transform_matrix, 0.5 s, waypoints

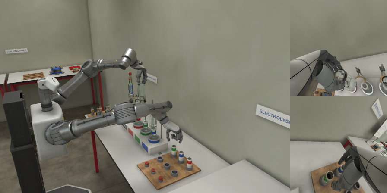R 761 -362 137, 3 3 -100, 63 -78 0, 37, tips 13 14 134, 17 88 135, 6 47 80, -11 43 71. L 689 -44 467, -1 0 -100, -88 -47 1, 36, tips 14 -23 134, 26 -74 135, 7 -76 135, -11 -47 60. Base. Camera 13 -1412 924, 43 83 -35, 89 -46 -2
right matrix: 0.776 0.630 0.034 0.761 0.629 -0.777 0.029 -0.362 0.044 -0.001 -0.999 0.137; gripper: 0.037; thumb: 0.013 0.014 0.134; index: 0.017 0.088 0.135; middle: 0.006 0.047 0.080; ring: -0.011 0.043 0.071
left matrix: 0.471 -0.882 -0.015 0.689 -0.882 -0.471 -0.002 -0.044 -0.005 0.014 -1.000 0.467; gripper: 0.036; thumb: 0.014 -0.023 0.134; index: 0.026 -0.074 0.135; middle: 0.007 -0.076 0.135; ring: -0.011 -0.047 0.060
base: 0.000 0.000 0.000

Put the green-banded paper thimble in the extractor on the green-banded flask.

right matrix: 0.706 0.708 -0.001 0.766 0.708 -0.706 0.001 -0.358 0.000 -0.001 -1.000 0.111; thumb: 0.012 0.014 0.134
left matrix: 0.576 -0.818 -0.001 0.706 -0.818 -0.576 0.001 -0.065 -0.002 0.000 -1.000 0.427; gripper: 0.021; thumb: 0.018 -0.051 0.126; index: 0.024 -0.061 0.132; middle: 0.007 -0.062 0.131
